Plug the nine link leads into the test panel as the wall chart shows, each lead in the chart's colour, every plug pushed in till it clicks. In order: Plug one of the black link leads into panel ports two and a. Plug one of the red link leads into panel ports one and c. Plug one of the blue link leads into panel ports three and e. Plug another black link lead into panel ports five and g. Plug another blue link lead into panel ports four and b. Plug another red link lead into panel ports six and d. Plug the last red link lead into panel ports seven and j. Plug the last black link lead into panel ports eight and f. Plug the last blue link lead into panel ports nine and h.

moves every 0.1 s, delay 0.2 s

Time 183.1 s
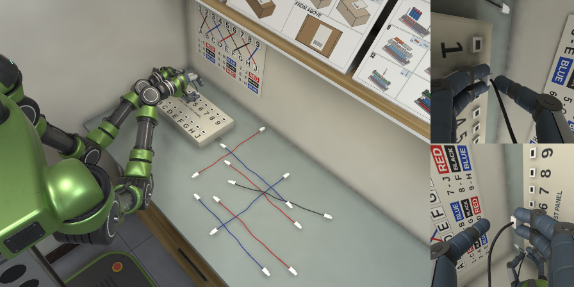C549 R484755538558563552452578460030t500476645i512523646m488523646e437759420 L467781584557561555544420541005t500499640i512476646m488476647e381774474

hold
hold
L500506500
Ri500499499 L500509500
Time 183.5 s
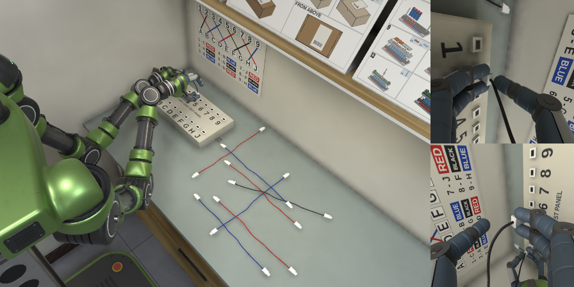C549 R484755538558563552452578460030t500476645i512523647m488523647e437759420 L467781584557561555544420541005t500498640i512476646m488476647e381774474

L500511500
Rm500500499 L500513500500500501500
L500514500
L500515500
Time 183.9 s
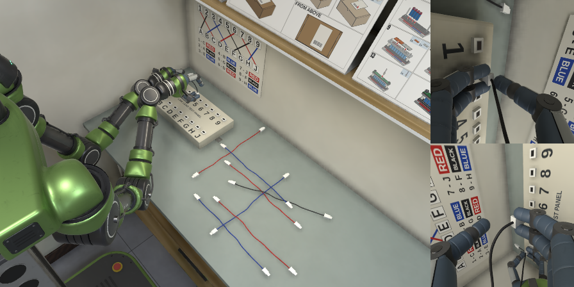C549 R484754538558563552452578460030t500476645i512523647m488523647e437759420 L466782584557560555544420541004t500498640i512477646m488478646e381774474

hold
hold
hold
Ri500501500
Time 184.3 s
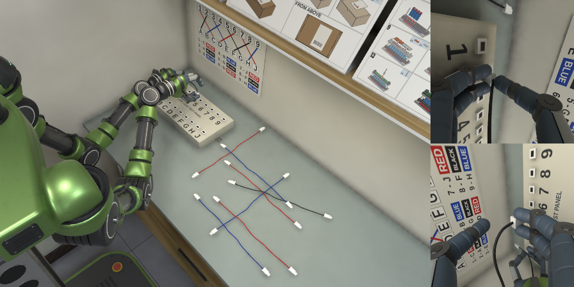C549 R484754538558563552452578460029t500476645i512522646m488523646e437759420 L466783584557561555544420541002t500499640i512479646m488480645e381774474

hold
hold
Rm500500501
hold
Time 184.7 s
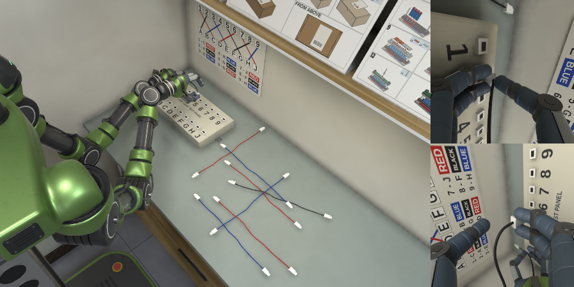C549 R484754538558563552452578460030t500476645i512523646m488523646e437759420 L466783584557561555544420541002t500499640i512479646m488480645e381774474

L500506500t500530506i500498501m500497501
L500500500t500543505i500488501m500487501
L500496500t500552502i500476501m500474501
L499494500t500535499i500461500m500460500
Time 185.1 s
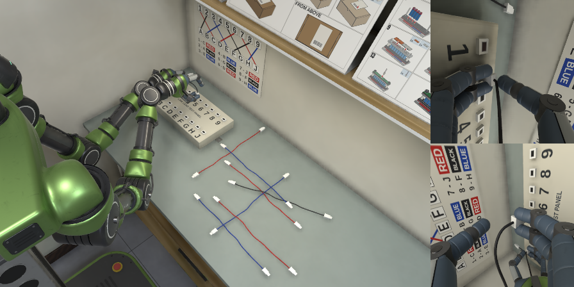C549 R484755538558563552452578460030t500476645i512523646m488523647e437759420 L466784584557561555545421541012t500511643i512481645m488482645e381774474

L497497498t500518500i500457498m500455498
L496498497t500505501i500462496m500460496
Ri500499501 L496500495t500500501i500475497m500474497
L496503494i500479497m500478497
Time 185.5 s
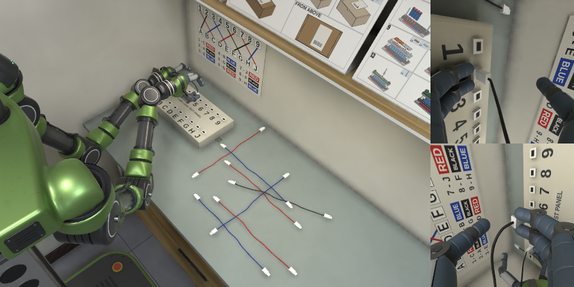C549 R484755538558563552452578460030t500476645i512523646m488523647e437759420 L466781584557561556544420541082t500553645i512454646m488454646e381774474

L496503494t500499500
Rm500500499 L496500494
Ri500500499 L496495495i500485498
L497487495i500487498m500485497
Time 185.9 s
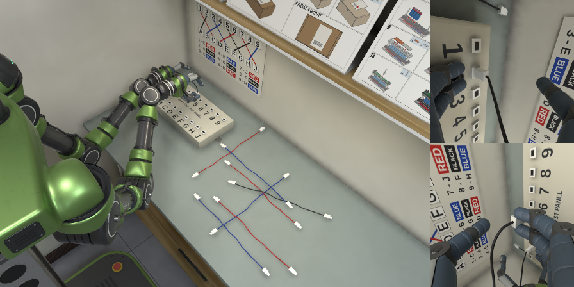C549 R484755538558563552452578460030t500476645i512523647m488523647e437759420 L465779584557560556544420541090t500553645i512446646m488446646e380774473

L498480496i500491499m500489498
L499475496i500497499m500495499
L500475497i500510502m500509502
L500483497i500514502m500514503
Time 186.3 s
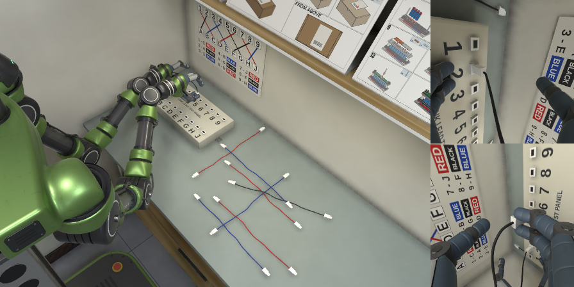C549 R484755539558563552452578459030t500476645i512523646m488523646e437759420 L464775583557561555545421541102t500552645i512434644m488433644e380775473

L500491498i500513502m500514502
Lm500509501
hold
Rm500500501
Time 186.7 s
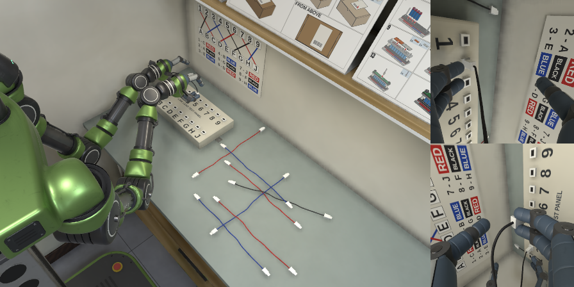C549 R484755538558563552452578460030t500476645i512523646m488523646e437759420 L464770582557561555545421541089t500552645i512447646m488446646e380774474

hold
Lm500501500
L500498498
hold
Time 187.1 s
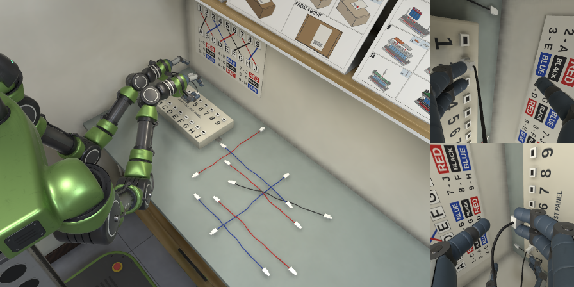C549 R484755538558563552452578460030t500476645i512523646m488523647e437759420 L464770582557561555545421541087t500552645i512449647m488448646e380774474

L500498498
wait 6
Rm500501499
hold
R501501495500501500500 L494495498501500500500
